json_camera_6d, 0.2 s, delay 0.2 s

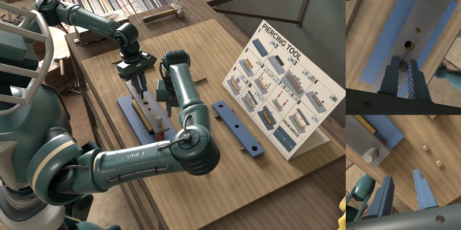R 10 -6 1121, 1 65 76, 100 5 -5, 29. L -108 -90 1263, 18 76 62, -74 52 -43, 14. Base. Camera 1065, -1 -65 -76
{"right": {"position": [0.010, -0.006, 1.121], "rotation": [0.068, -0.762, 0.644, 0.998, 0.048, -0.049], "gripper": 0.029}, "left": {"position": [-0.108, -0.090, 1.263], "rotation": [0.650, 0.381, -0.658, -0.739, 0.521, -0.428], "gripper": 0.014}, "base": [0.000, 0.000, 0.000]}

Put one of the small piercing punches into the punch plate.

{"right": {"position": [0.049, -0.033, 1.193], "rotation": [0.189, -0.755, 0.628, 0.982, 0.139, -0.128], "gripper": 0.029}, "left": {"position": [-0.109, -0.073, 1.284], "rotation": [0.650, 0.380, -0.658, -0.738, 0.522, -0.427], "gripper": 0.000}, "base": [0.000, 0.000, 0.000]}
